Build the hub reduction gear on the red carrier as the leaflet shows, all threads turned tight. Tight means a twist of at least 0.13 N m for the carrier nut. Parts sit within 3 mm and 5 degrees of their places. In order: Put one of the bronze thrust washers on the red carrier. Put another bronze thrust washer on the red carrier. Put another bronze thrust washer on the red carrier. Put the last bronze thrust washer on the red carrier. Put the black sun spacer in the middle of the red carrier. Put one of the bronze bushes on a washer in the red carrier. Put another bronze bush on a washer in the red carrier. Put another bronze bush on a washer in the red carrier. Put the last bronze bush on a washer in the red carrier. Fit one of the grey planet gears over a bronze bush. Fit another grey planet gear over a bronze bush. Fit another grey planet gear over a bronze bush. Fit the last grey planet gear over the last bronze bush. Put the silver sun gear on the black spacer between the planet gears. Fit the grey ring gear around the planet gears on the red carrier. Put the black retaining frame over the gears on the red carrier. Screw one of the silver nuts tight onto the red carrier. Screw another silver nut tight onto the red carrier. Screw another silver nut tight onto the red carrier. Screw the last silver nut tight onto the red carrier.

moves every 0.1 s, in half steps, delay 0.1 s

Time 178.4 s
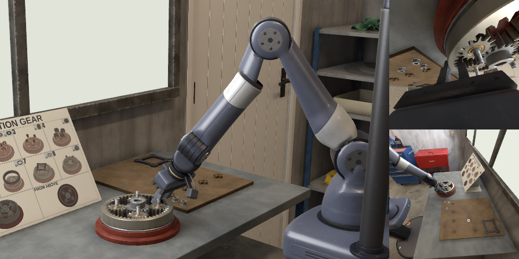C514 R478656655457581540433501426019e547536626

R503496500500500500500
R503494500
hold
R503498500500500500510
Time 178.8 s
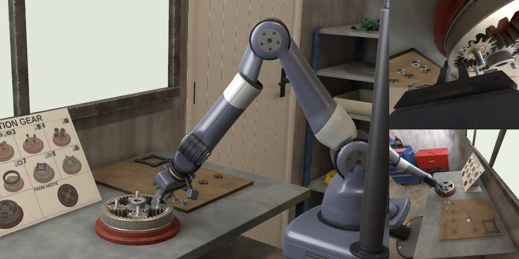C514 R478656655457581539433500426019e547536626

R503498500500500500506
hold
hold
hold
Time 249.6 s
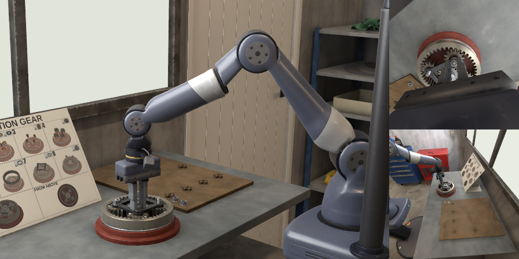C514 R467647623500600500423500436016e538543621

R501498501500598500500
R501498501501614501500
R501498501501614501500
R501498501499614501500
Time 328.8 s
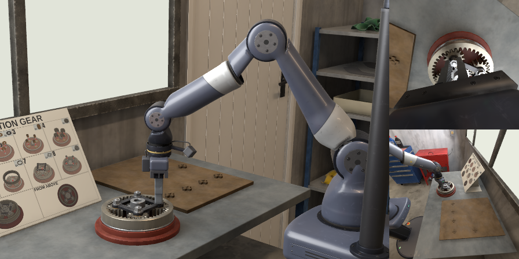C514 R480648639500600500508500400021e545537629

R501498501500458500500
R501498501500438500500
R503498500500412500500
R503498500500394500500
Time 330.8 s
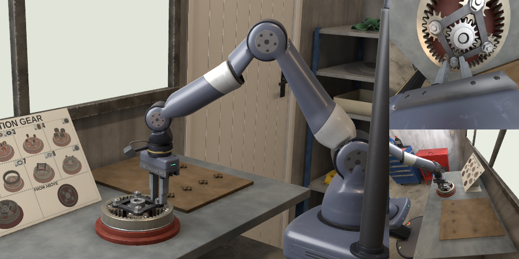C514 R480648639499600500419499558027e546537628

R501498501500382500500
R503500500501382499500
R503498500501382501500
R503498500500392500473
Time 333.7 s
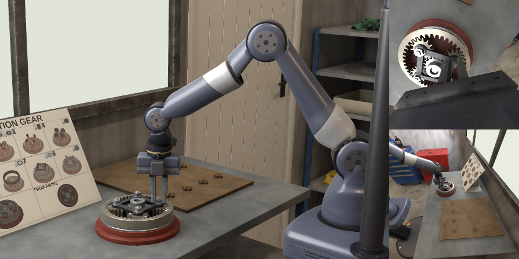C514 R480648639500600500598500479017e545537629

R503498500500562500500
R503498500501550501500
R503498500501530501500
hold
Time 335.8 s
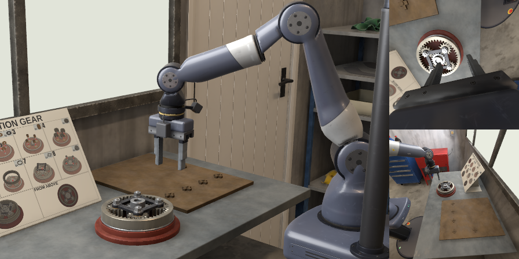C514 R489620632499600501584501446060e564525624

R508486494
hold
R501498501
hold
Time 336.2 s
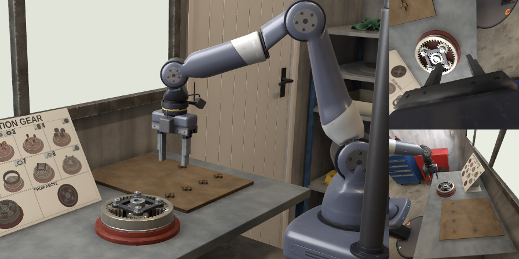C514 R490618631500600500584500446060e566524623

hold
hold
hold
hold
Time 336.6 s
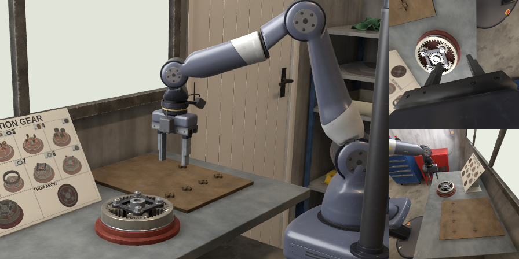C514 R490618631500600500584500446060e566524623

hold
hold
hold
hold
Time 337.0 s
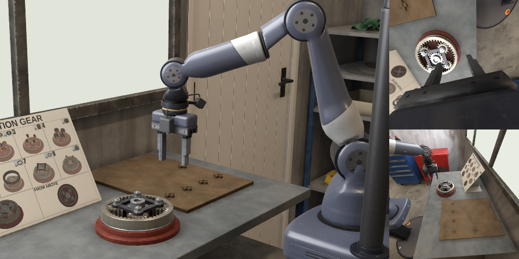C514 R490618631500600500584500446060e566524623

done
